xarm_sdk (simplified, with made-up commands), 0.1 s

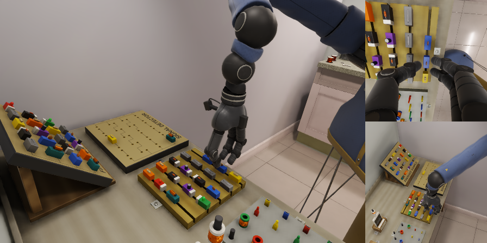R 571 88 846, 0 0 -100, -69 -73 0, 21, tips 0 -23 177, 15 21 178, -15 21 178. Base. Camera 667 663 1261, 4 -88 -47, -99 -8 7
arm.set_servo_cartesian([570.7, 87.8, 845.9, -180.0, 0.2, -43.4])
arm.set_gripper_position(117)
arm.move_thumb(0.0, -22.6, 176.5)
arm.move_index(15.2, 20.7, 177.7)
arm.move_middle(-15.2, 21.1, 177.9)
base.move(0.0, 0.0, 0.0)

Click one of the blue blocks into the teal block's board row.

arm.set_servo_cartesian([570.8, 87.4, 832.4, -179.7, 0.1, -43.6])
arm.set_gripper_position(118)
arm.move_thumb(0.0, -22.8, 176.5)
arm.move_index(15.2, 20.5, 177.8)
arm.move_middle(-15.2, 20.5, 178.0)
